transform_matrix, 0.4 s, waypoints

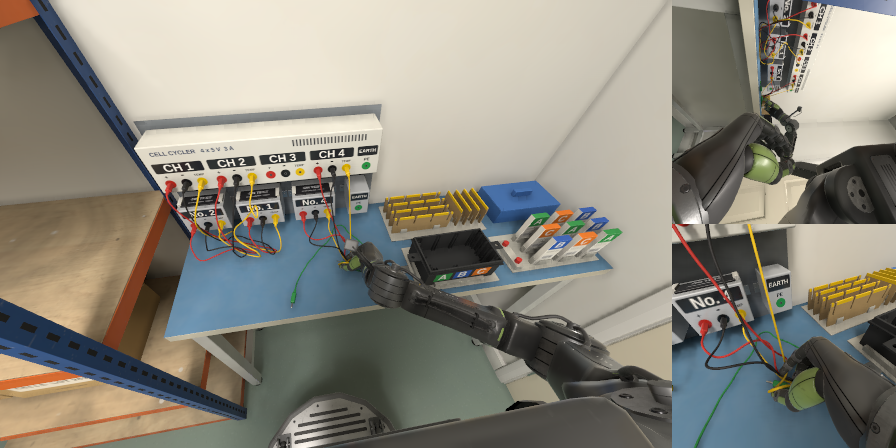R 470 -98 25, 37 53 -77, 78 -63 -5, 11, tips 15 28 125, 15 65 126, 7 43 74, -10 40 66, -21 39 60. L 69 213 47, -6 -74 66, -96 22 15, 10, tips 15 -34 125, 21 -59 126, 4 -59 126, -13 -60 122, -28 -62 109. Base. Head -9 49. Camera 96 -11 611, 65 -10 -75, -15 -99 0
right matrix: 0.508 0.777 0.371 0.470 0.574 -0.627 0.526 -0.098 0.642 -0.054 -0.765 0.025; gripper: 0.011; thumb: 0.015 0.028 0.125; index: 0.015 0.065 0.126; middle: 0.007 0.043 0.074; ring: -0.010 0.040 0.066; little: -0.021 0.039 0.060
left matrix: 0.256 -0.965 -0.062 0.069 0.631 0.216 -0.745 0.213 0.732 0.151 0.664 0.047; gripper: 0.010; thumb: 0.015 -0.034 0.125; index: 0.021 -0.059 0.126; middle: 0.004 -0.059 0.126; ring: -0.013 -0.060 0.122; little: -0.028 -0.062 0.109
base: 0.000 0.000 0.000
head: -0.149 0.848

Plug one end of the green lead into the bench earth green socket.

right matrix: 0.537 0.768 0.348 0.467 0.563 -0.634 0.530 -0.097 0.628 -0.089 -0.773 0.021; gripper: 0.009; thumb: 0.015 0.029 0.125; index: 0.013 0.062 0.125; middle: 0.006 0.044 0.074; little: -0.021 0.039 0.059
left matrix: 0.257 -0.964 -0.061 0.070 0.632 0.216 -0.744 0.213 0.731 0.153 0.665 0.048; little: -0.028 -0.061 0.109
